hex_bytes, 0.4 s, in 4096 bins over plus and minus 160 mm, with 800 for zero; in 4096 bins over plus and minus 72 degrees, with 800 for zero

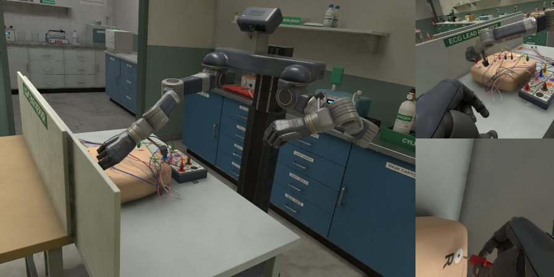R -301 459 951, -71 68 18, -17 7 -98, 1, tips 17 36 124, 16 59 125, 7 45 62, -10 43 56, -22 42 51. L 240 331 970, -26 85 46, 97 21 16, 11, tips 15 -28 125, 15 -65 126, 7 -43 74, -10 -41 66, -21 -39 60. Base. Camera 590, 3 33 94, 100 -10 0

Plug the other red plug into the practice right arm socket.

8017F180481B7F97E3FFF800800800800800800800800800800800800800800800800800800800800800E21800800800800800800800800800800800800800800800800800800
